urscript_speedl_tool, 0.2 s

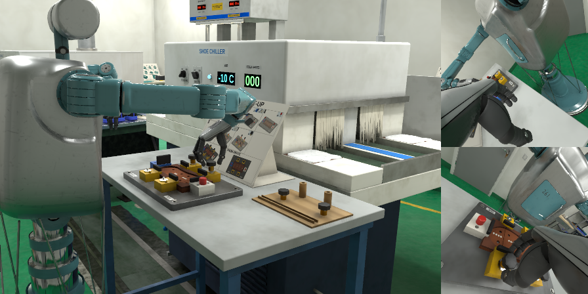R -28 355 1327, -1 100 1, -98 -1 -20, 38, tips 14 20 124, 24 74 125, 7 73 125. L -431 289 1634, 0 100 0, -40 0 92, 64, tips 15 -7 124, 21 -87 126, 4 -86 125. Base. Camera 442, 0 23 97, 100 -1 0

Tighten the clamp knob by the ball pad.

speedl(in_tool([-0.008, 0.007, 0.001, 0.01, 0.01, -2.14]), a=5) # right
rq_move(155) # right
set_thumb([0.004, 0.006, 0.005]) # right
set_index([0.000, -0.005, 0.000]) # right
set_middle([0.000, 0.000, 0.000]) # right
speedl(in_tool([0.000, 0.000, 0.000, 0.00, 0.00, 0.00]), a=5) # left
rq_move(83) # left
set_thumb([0.000, 0.000, 0.000]) # left
set_index([0.000, 0.000, 0.000]) # left
set_middle([0.000, 0.000, 0.000]) # left
set_base([0.000, 0.000, 0.00])
